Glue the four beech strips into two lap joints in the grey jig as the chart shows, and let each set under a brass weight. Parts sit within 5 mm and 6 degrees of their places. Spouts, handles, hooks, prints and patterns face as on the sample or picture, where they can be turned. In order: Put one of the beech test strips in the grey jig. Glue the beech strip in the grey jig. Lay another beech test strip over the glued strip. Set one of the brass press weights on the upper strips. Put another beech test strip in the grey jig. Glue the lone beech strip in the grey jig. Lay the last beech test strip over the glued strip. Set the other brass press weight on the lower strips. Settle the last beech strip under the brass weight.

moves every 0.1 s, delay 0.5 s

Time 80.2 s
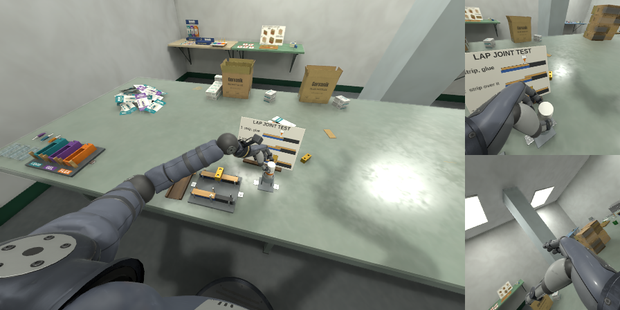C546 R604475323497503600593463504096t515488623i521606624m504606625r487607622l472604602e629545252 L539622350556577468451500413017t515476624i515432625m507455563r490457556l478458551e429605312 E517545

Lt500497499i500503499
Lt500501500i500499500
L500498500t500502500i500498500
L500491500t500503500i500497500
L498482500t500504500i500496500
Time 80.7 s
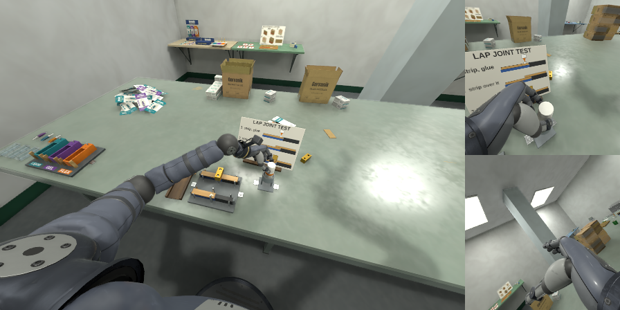C546 R604475323497503600593463504096t515488623i521606624m504606625r487607622l472604602e629545252 L539622350556577468451500413017t515476624i515433625m507455563r490457556l478458551e429605312 E517545

L491475501500499501500t500506500i500493500m500501505r500502504l501502502
L482473502500497503500t500504500m500501506r500501504l500501503
L468482505501496504500m500500506r500502507l501502506
L457495507502494506500m499500506
L451504508502493506500m499500505r500500504l500500503
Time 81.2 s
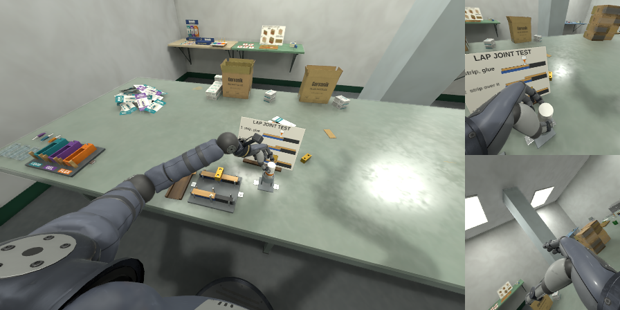C546 R604475323497503600593463504096t515488623i521606624m504606625r487607622l472604602e629545252 L539620350556577468451500413022t515479624i515429625m507455563r490457556l478458551e429604312 E517545

L449510507501493506500m500500504r500500502l500500502
L448512507501493507500m500500502r500500502l500500502
L449513508502493507500
L449513508502493507500r500500501e464484482
L449513507502493507500r500500501
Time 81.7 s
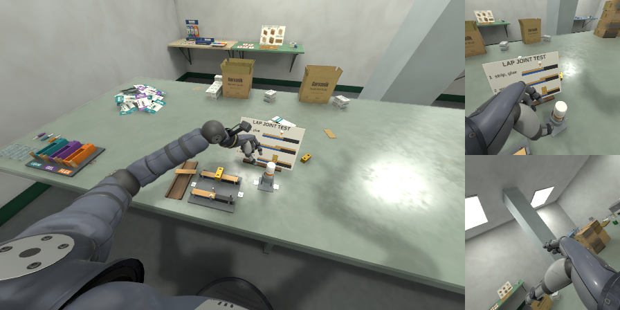C546 R604475323497503600593463504096t515488623i521606624m504606625r487607622l472604602e629545252 L523611353552582475458498409029t515484624i515423625m506456571r490460563l479461557e419599313 E517545

L449513508502493507500
L450513508501493507500
L450513508501493507500
L449513508502493507500
L449513508502493507500
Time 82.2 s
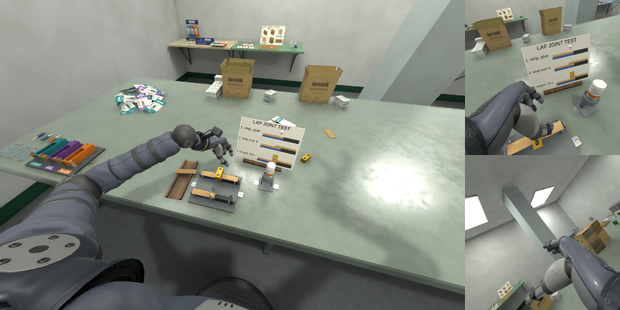C546 R604475323497503600593463504096t515488623i521606624m504606625r487607622l472604602e629545252 L494618358544588484472497404029t515484624i515423625m506456574r490460565l478461559e399592303 E517545

L451515508502493506500
L455519507502494506500
L462522506501495505500
L476521504501496504500
L489517502
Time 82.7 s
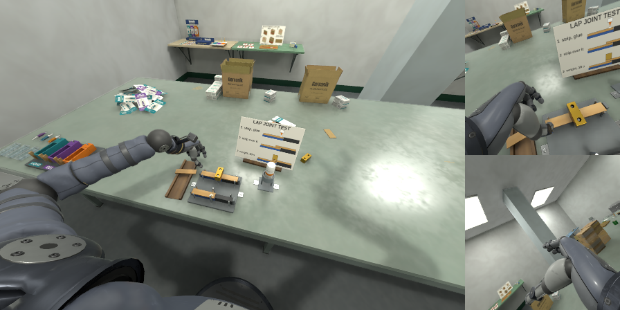C546 R604475323497503600593463504096t515488623i521606624m504606625r487607622l472604602e629545252 L466626363534594493485497401029t515484624i515423625m506456574r490460566l478461559e384582292 E517545

L497511500
L500506500
L500502500
hold
hold
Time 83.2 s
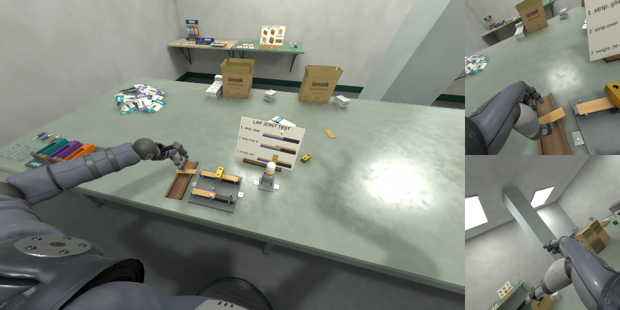C546 R604475323497503600593463504096t515488623i521606624m504606625r487607622l472604602e629545252 L446636366526597498495499400029t515484624i515423625m506456574r490460566l478461559e377575285 E517545

hold
L502506500t500499500i500501500
L503513500500499500500t501494500i501506500m500500499r500500499l501500499
L502516500t500497500i500503500m500500501r500501500l501500500
L502515500t500497500i500503500m500500501r500501500
L502513499t500493499i500507499m500500499r500500499l500500499
L502510499501500500500t500499500i500502500m501500500r500499500l500500501
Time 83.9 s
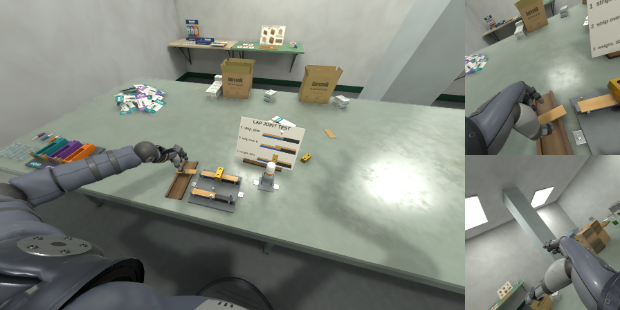C546 R604475323497503600593463504096t515488623i521606624m504606625r487607622l472604602e629545252 L445639366526597498495499400029t515484624i515423625m506456574r490460566l478461559e377576285 E517545

L501507500t500495499i500506499m500500499r500499499l500500499
L500504500t500503501i500497501m500500501r500500501l500500501
hold
hold
hold
